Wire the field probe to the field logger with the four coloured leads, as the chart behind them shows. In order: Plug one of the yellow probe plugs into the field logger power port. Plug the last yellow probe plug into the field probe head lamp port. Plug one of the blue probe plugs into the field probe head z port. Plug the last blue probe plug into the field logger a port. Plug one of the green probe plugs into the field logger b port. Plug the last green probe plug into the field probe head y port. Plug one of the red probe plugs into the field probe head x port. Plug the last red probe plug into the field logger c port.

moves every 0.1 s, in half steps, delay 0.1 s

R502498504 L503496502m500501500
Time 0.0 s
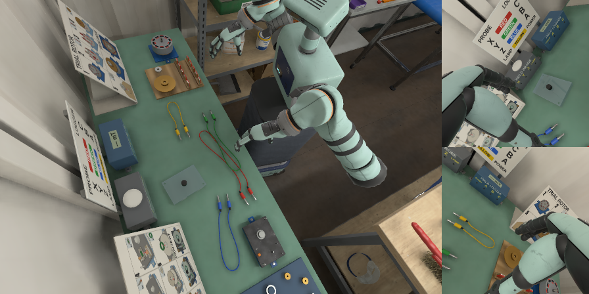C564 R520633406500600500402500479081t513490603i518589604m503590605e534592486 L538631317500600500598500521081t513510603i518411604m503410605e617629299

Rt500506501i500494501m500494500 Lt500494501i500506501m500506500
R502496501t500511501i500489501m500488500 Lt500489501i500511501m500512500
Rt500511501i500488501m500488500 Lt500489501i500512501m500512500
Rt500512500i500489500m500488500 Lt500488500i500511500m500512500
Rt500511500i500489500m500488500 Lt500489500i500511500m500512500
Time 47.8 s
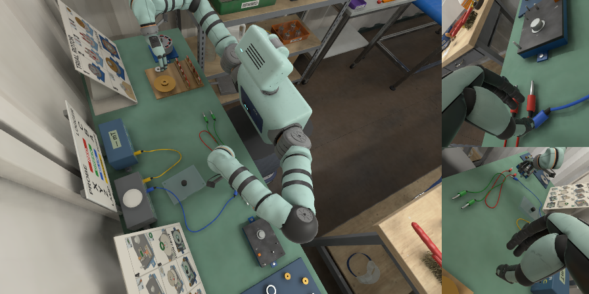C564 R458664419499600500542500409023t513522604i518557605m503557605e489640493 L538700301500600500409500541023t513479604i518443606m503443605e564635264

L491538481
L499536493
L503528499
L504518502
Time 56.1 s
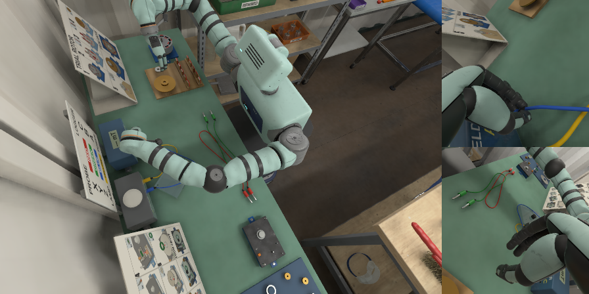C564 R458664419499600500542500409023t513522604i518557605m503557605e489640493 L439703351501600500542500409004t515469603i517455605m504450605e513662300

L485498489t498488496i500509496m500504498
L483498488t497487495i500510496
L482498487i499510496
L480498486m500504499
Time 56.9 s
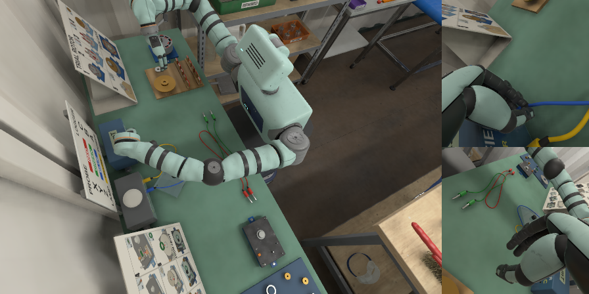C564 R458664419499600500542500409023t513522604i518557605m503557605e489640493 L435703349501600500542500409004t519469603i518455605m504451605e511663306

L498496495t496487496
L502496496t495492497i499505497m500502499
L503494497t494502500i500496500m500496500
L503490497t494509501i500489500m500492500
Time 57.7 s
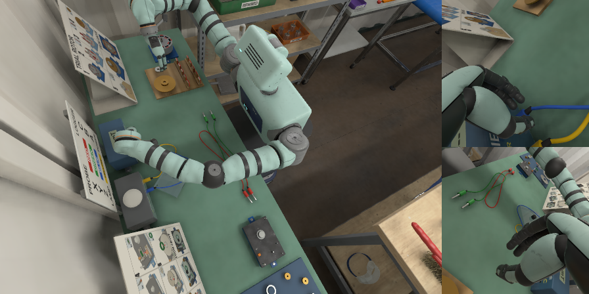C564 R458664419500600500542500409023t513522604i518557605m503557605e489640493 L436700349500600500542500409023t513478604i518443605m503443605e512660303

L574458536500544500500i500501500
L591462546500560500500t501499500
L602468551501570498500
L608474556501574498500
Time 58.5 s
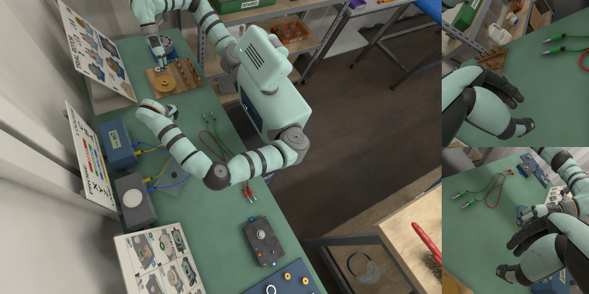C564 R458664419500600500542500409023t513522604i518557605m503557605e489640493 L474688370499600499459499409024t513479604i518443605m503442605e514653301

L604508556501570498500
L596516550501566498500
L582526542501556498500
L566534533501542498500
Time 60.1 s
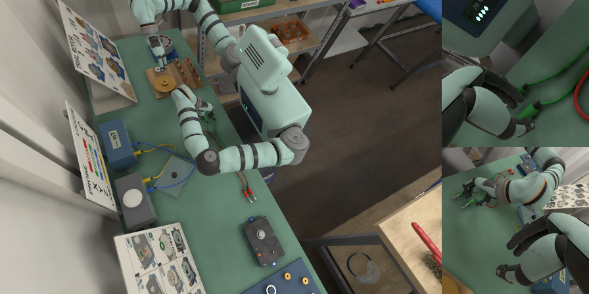C564 R458664419500600500542500409023t513522604i518557605m503557605e489640493 L505709387500600500409500458024t513479604i518443605m503442605e509661314

Lt500496500i500504500m500504500
L503498499t500496500
Lt500496500i500504500m500504500
Lt500496500i500504500m500504500
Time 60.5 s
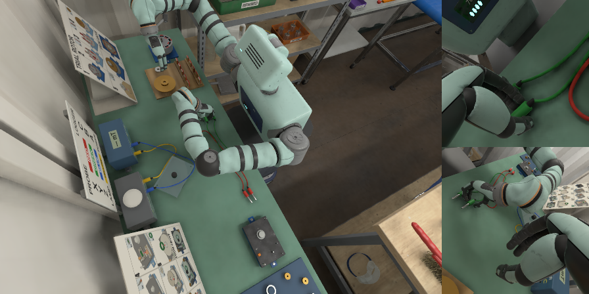C564 R458664419500600500542500409023t513522604i518557605m503557605e489640493 L505711387500600500409500458018t513476604i518446605m503445605e509662313

Lt500496500i500504500m500504500
Lt500496500i500504500m500504500
Lt500501500i501500500m500502500
Lt500494498i500503499
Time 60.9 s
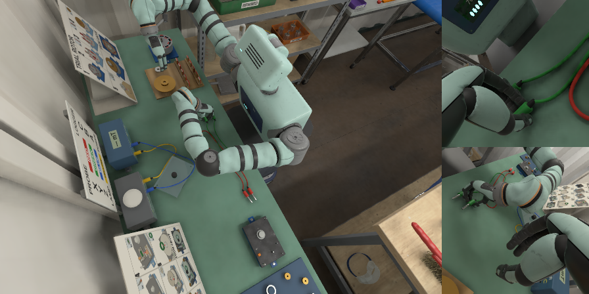C564 R458664419500600500542500409023t513522604i518557605m503557605e489640493 L505711387500600500409500458012t513473605i518449605m503449605e509662313

Lt501488496i500507497m500502498
L503496499t501483494i499510496m500504498
L501480498
L495460497500496500500m500505498
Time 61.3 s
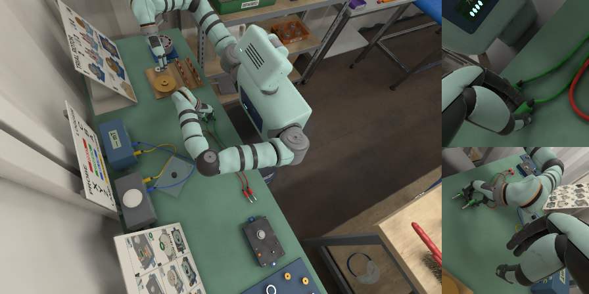C564 R458664419500600500542500409023t513522604i518557605m503557605e489640493 L505711387500600500409500458010t513472604i518450605m503449605e509662313

L479446493500478500500e504484486
L460438486500458500500e509488471
L437448475500440500500t502485495
L418462469498430499500
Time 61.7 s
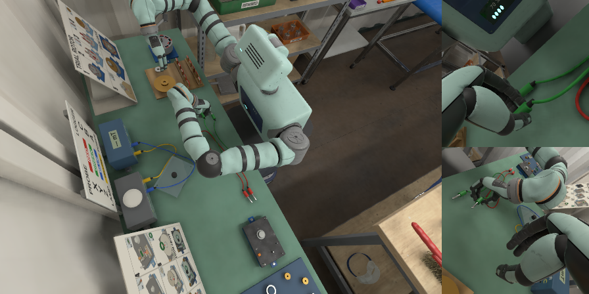C564 R458664419500600500542500409023t513522604i518557605m503557605e489640493 L500700386500600500417500444009t512471604i518450605m503449605e510659310

L408476466498428499500
L403488467500428500500
L403500467499426502500
L402506464499426502500
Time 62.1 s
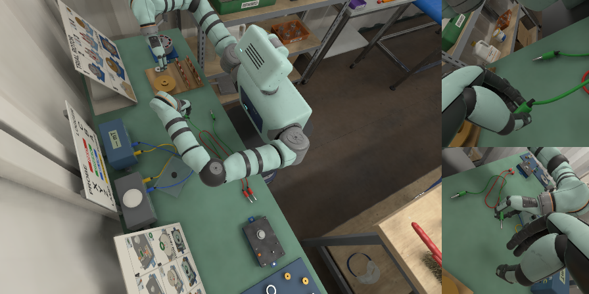C564 R458664419500600500542500409023t513522604i518557605m503557605e489640493 L480695379502600499458500409009t513471604i518450605m503449605e513658303

L405510463499426502500
L407516464499428502500
L411518464501432503500
L418518467501438503500
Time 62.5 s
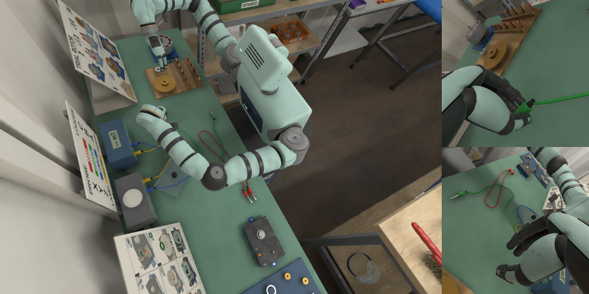C564 R458664419499600500542500409023t513522604i518557605m503557605e489640493 L458698371503600500512499401009t513471604i518450605m503449605e513660301

L432516471499460502500
L447514476499484502500
L460512482
L471510487
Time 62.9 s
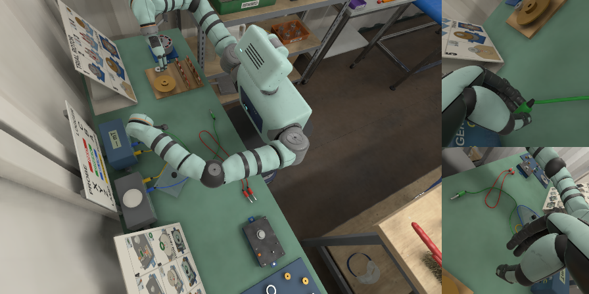C564 R458664419499600500542500409023t513522604i518557605m503557605e489640493 L443701364503600501542500409009t513471604i518450605m503449605e512661305

L486504492
hold
hold
L504498500499498502500
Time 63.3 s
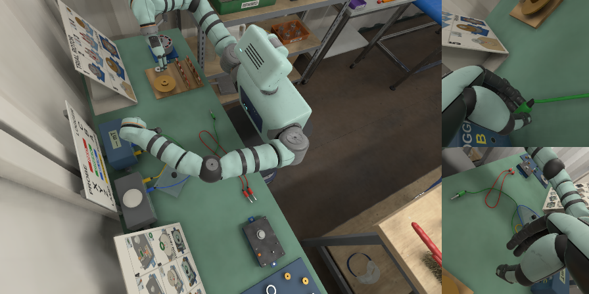C564 R458664419500600500542500409023t513522604i518557605m503557605e489640493 L438703362503600501542500409009t513471604i518450605m503449605e510662308

hold
L501496498499500502500
L496496494498502504500
L493496490
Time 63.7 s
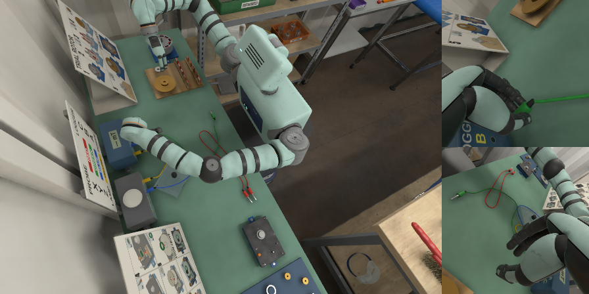C564 R458664419500600500542500409023t513522604i518557605m503557605e489640493 L438703362502600500543500410009t513471604i518450605m503449605e511662308

L491496491
L491496491
L491498491
L491498491
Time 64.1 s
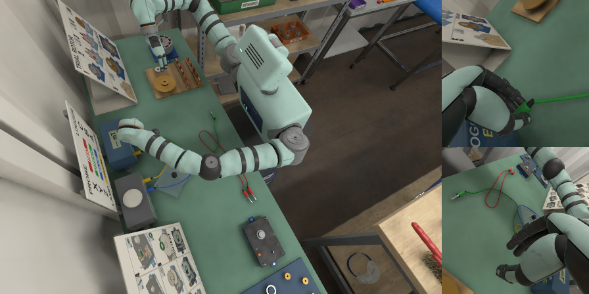C564 R458664419500600500542500409023t513522604i518557605m503557605e489640493 L435703360501600500542500409009t513471604i518450605m503449605e510662310

L490496489
L488496488
L485498489
L487498490
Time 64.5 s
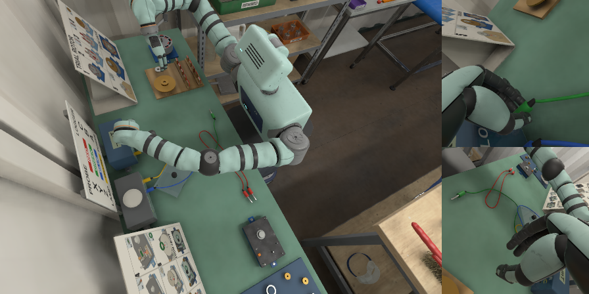C564 R458664419499600500542500409023t513522604i518557605m503557605e489640493 L432703359501600500542500409009t513471604i518450605m503449605e509662315

hold
L501498494
Lt498486495i499510496m501506497
hold
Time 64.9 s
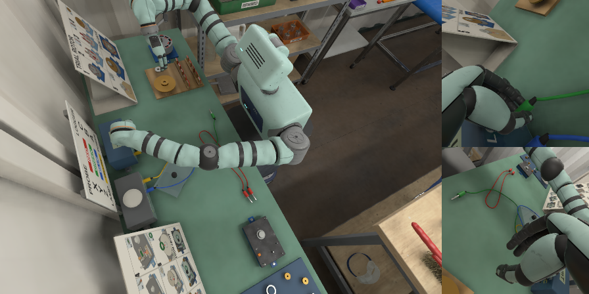C564 R458664419499600500542500409023t513522604i518557605m503557605e489640493 L430703358501600500542500409009t516471604i518450605m503449605e508662318

Lt499493498i500505499m500503499
L505498498t501500500i501500500m499500500
L507498499t500501500i500499500m499499500
L510498498t500501500i500498500m500498500
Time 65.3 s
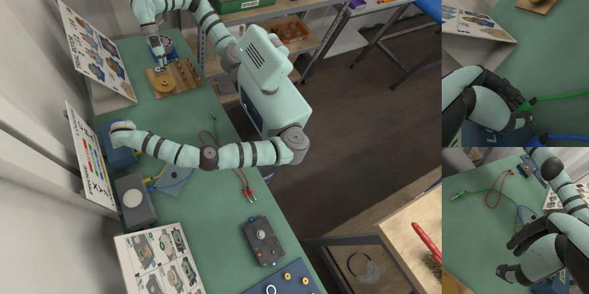C564 R458664419500600500542500409023t513522604i518557605m503557605e489640493 L431703358501600500542500409010t516472604i518449605m503449605e508662317

L514498502t500502500i500498500m500498500
L520500509t500502500i500498500m500498500
L523498513499498502500t497496500i500501500m501500500
L522496510t497496500i499500500
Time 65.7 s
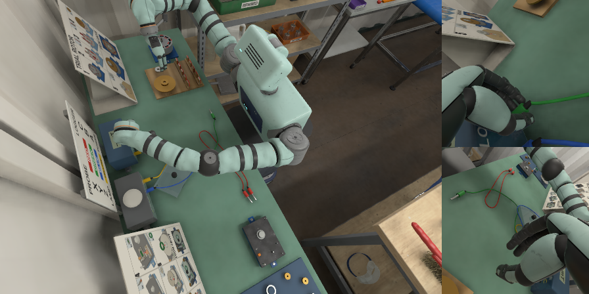C564 R458664419500600500542500409023t513522604i518557605m503557605e489640493 L433704359500600499542499409015t516474604i518446605m503446605e509662314

L516498508
Lt499498499i500502499m500501500
Lt500492497i500507498m500504499
Lt501486495i500511497m500506498
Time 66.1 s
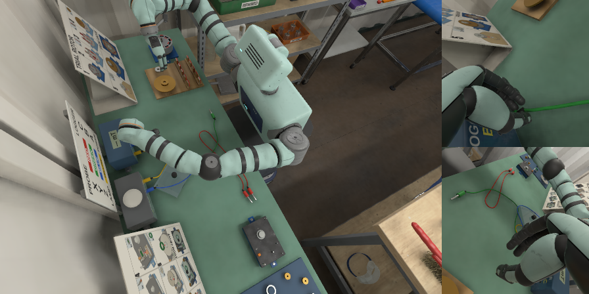C564 R458664419500600500542500409023t513522604i518557605m503557605e489640493 L435704360500600499543499410011t513470604i517448605m504447605e510662310

L501496498t501486495
L495496496
L492496494t501487495i500505498
L488496492i499506498m500504499
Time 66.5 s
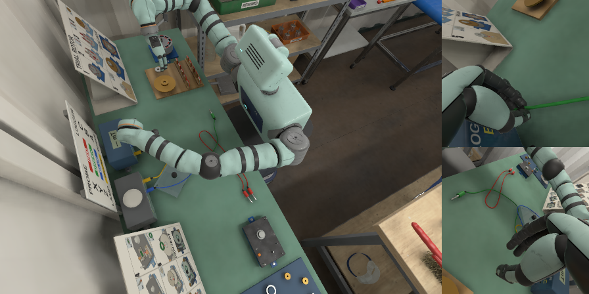C564 R458663419499600500542500409023t513522604i518557605m503557605e489640493 L434704360500600499543499410004t515467603i518453604m504449604e510662311

L486496492
L484496491
L483496490
L478496486t495486495m500504498
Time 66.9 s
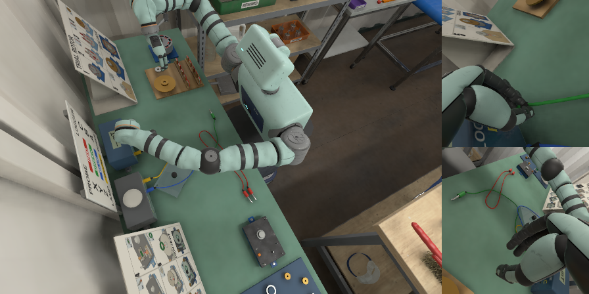C564 R458663419499600500542500409023t513522604i518557605m503557605e489640493 L433704360501600500542499409004t520468604i517453604m504450605e509662315

L478496486i499507497
hold
hold
Li500508497
